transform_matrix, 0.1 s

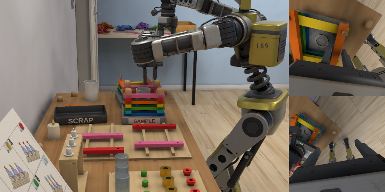R 402 -30 243, 0 0 -100, 0 -100 0, 110. L 405 130 84, 0 0 -100, -74 -67 0, 32. Base. Camera -416 1614 509, 48 -83 -28, -87 -50 1
right matrix: 1.000 0.000 0.000 0.402 0.000 -1.000 0.000 -0.030 0.000 0.000 -1.000 0.243; gripper: 0.110
left matrix: 0.671 -0.742 -0.003 0.405 -0.742 -0.671 0.004 0.130 -0.005 0.000 -1.000 0.084; gripper: 0.032
base: 0.000 0.000 0.000

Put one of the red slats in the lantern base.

left matrix: 0.664 -0.747 -0.003 0.405 -0.747 -0.664 0.004 0.130 -0.005 0.000 -1.000 0.095
